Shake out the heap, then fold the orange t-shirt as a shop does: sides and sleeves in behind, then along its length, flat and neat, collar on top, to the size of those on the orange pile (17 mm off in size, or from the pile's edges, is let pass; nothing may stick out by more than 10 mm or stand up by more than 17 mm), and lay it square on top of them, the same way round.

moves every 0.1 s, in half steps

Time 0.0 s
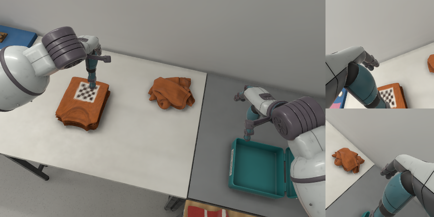C561 R579673339500600501498499600119t521486652i530630654m506630655e620651210 L452675384499600500503500400119t522514652i530370654m506370654e356662311

hold
L509498501500502500500t500499500
L521496506502506499500t500495501i500503501m500502500
L533498511502510499500t500499500i500501500
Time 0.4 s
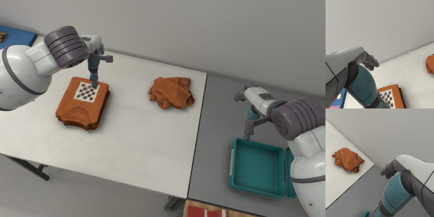C561 R579673339500600501498499600119t521486652i530630654m506630655e620651210 L454674385500600500501500400119t522512652i530371654m506370654e358662312

L539500511502512499500t500497501i500504501m500505500
L543502512502514499500t500495500i500505500m500505500
L544504514504514499500t500494501i500506500m500505500
L548508514504516499500t500494500i500505500m500505500
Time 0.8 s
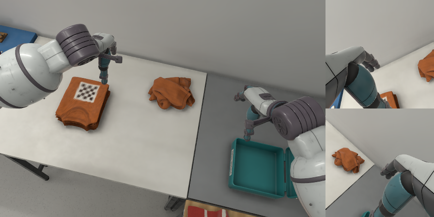C561 R579673339500600501498499600119t521486652i530630654m506630655e620651210 L465675388500600502489502401108t522505653i530379654m506376654e364663314

L553510515504518499500t499496500i500504500m500505500e535502510
L555512516504518499500t499495500i500506500m500505500e532504509
L558514518504518499500t500496500m500505500e536506510
L560520517504518499500t500495500i500505500m500505500
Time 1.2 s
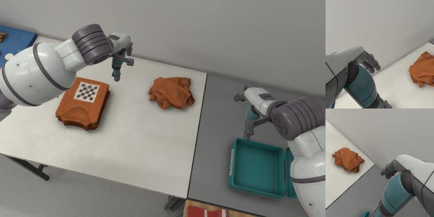C561 R579673339500600501498499600119t521486652i530630654m506630655e620651210 L477677392500600504475504403096t521500653i530385654m506383654e372664316

L560518519504520499500t500495500i500504500m500505500
L562522518503520497500t500495500i500506500m500505500
L565522520505520496500t500496500m500505500
L565526520505520496500t500495500i500505500m500505500e540514506
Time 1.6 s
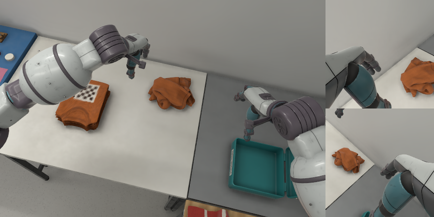C561 R579673339500600501498499600119t521486652i530630654m506630655e620651210 L491682396502600506461506408084t521494653i530391654m506389654e382667318

L567528519505522496500t500495500i500504500m500505500
L567528521505522496500t500496500i500505500m500505500
L565532522505520496500t500496500i500504500m500505500
L565534522505520496500t500496500i500505500m500505500
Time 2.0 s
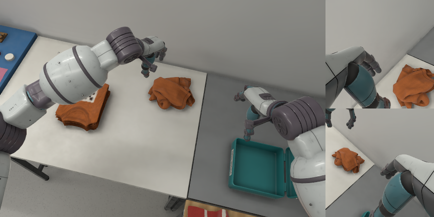C561 R579673339500600501498499600119t521486652i530630654m506630655e620651210 L505689400505600508447509416073t521489653i530396654m506395654e393671319

L565536520503520497500t500496500i500504500m500505500
L565534520503520497500t500496500i500505500m500505500
L564536518505520496500t500496500i500504500m500505500e550508499
L562538518505520496500t500496500i500505500m500505500e543490497
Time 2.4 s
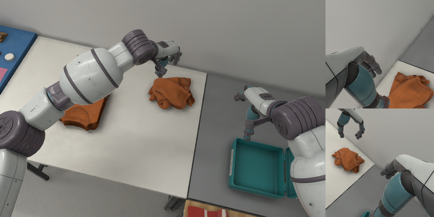C561 R579673339500600501498499600119t521486652i530630654m506630655e620651210 L520697405508599509434512425062t521484653i530402654m506401654e405675319

L558538520503520497500t500496500i500505500m500505500e544480495
L556538518503518497500t500496500i500505500m500505500e548480493
L553538517503516497500t500496500i500505500m500505500e552486492
L552538517503516497500t500496500i500505500m500505500e555492489
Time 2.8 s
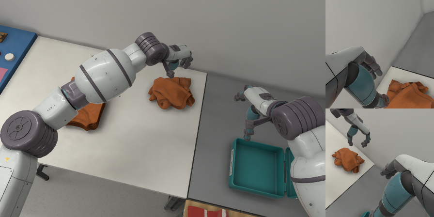C561 R579673339500600501498499600119t521486652i530630654m506630655e620651210 L531704408510599509426513434053t521480653i530407654m506407654e417671318

L549538516503516495500t500496500e557500489
L547534515503514495500t500496500e563512487
L542534514503514497500t500496500
L538536513503512497500i500502500m500501500
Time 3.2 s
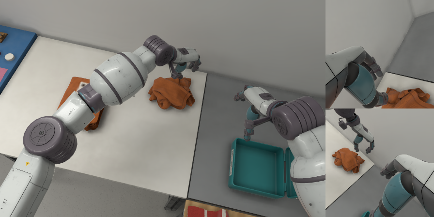C561 R579673339500600501498499600119t521486652i530630654m506630655e620651210 L542712412514599509418517445044t521475653i529411654m506410654e431673315

L533536513501510497500t500494499i500505499m500503499
L523524507502506499500t500499500i501500500m499500500
L511510501i500498500m500499500
L501502502
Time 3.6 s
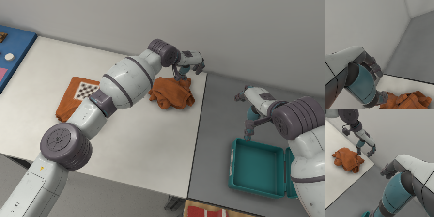C561 R579673339500600501498499600119t521486652i530630654m506630655e620651210 L546717413515598509416517448041t521473653i530412654m506411654e442676311

hold
hold
L502508499
L503516501
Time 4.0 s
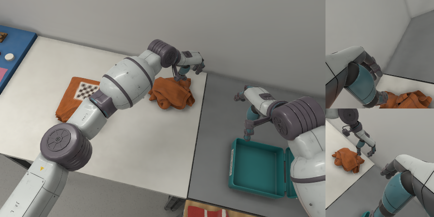C561 R579673339500600501498499600119t521486652i530630654m506630655e620651210 L546718413515598509417517448042t521473653i529411654m506410654e442676311

L501526502
L501532502
L503538503
L505540503
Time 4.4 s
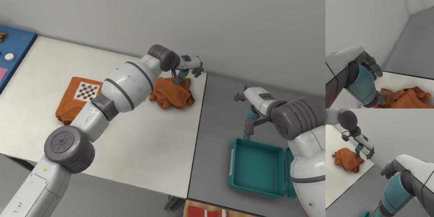C561 R579673339500600501498499600119t521486652i530630654m506630655e620651210 L547725414515598509417517448042t521473653i529411654m506410654e444680310

L504542501
L503542503
L501542504
L503538503
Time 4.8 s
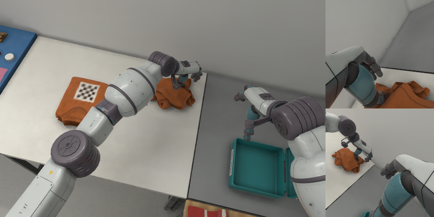C561 R579673339500600501498499600119t521486652i530630654m506630655e620651210 L547734414515598509417517448042t521473653i529411654m506410654e448684308

L503532503
L503528501
L502520499
hold
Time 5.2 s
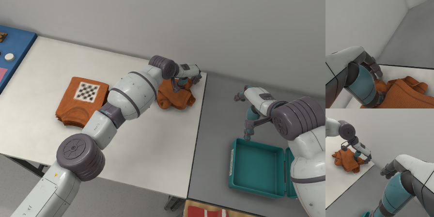C561 R579673339500600501498499600119t521486652i530630654m506630655e620651210 L548739414515598509417517448042t521473653i529411654m506410654e451686306

hold
L501504502i500499500
L501506502t500497500i500503500m500503500
Lt501495500i500502500m500501500
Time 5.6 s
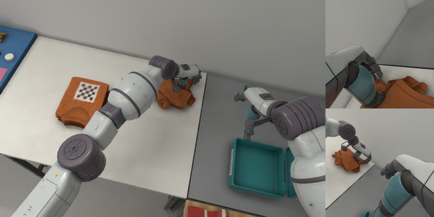C561 R579673339500600501498499600119t521486652i530630654m506630655e620651210 L548739414514599509417517448040t521472653i529412654m506412654e452686306

Lt501487498i500507499m500503499
Lt502481496i500512498m500506499
L501506502t502478494i500514497m500508498
Li500511497m500508498
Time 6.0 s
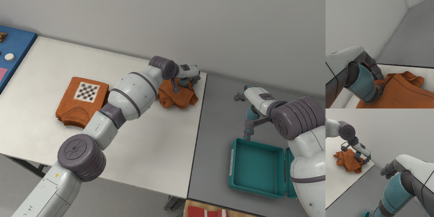C561 R579673339500600501498499600119t521486652i530630654m506630655e620651210 L548740414515598509417517448009t523451649i529425652m506418653e452686306

L500502500t501489497i500508498m500507499
Lt500495499
Lt501493498i500506499m500505500e499494503
L500502500t501492497i500507498m500505499
